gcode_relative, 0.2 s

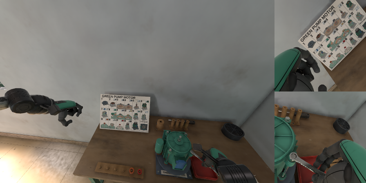R 339 -286 211, 11 10 -99, 79 -61 3, 8, tips 15 35 125, 24 60 125, 6 58 126, -10 40 66, -21 39 60. L 388 350 371, 0 0 -100, -98 21 0, 15, tips 17 -26 106, 18 -68 108, 6 -44 74, -10 -40 66, -21 -39 59. Base. Camera 89 10 755, 83 9 -55, 11 -99 0

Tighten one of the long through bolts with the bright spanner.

T1 G91 G1 X0.0 Y0.0 Z0.0 A0.0 B0.0 C0.0 S5.6
T1 M100 (thumb) 0.0 -2.0 -0.4
T1 M100 (index) 0.0 -3.0 0.0
T1 M100 (middle) 0.0 -3.2 -0.1
T2 G91 G1 X0.0 Y0.0 Z0.0 A0.0 B0.0 C0.0 S14.8
